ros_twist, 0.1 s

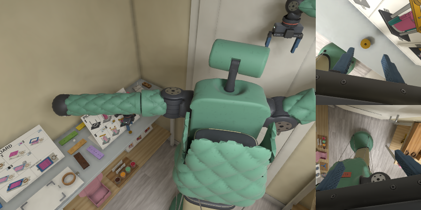R 349 -234 782, 0 0 -100, 0 -100 0, 110. L 315 622 75, 0 0 -100, 100 2 0, 60. Base. Camera -651 135 1289, 70 18 -69, 21 -98 -4

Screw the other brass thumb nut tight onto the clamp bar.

right_twist: {linear: {x: -0.004, y: -0.002, z: 0.001}, angular: {x: 0.00, y: 0.00, z: 0.00}}
right_gripper: {position: 0.110}
left_twist: {linear: {x: -0.006, y: 0.006, z: -0.011}, angular: {x: 0.00, y: 0.00, z: 0.12}}
left_gripper: {position: 0.060}
cmd_vel: {linear: {x: 0.000, y: 0.000}, angular: {z: 0.00}}
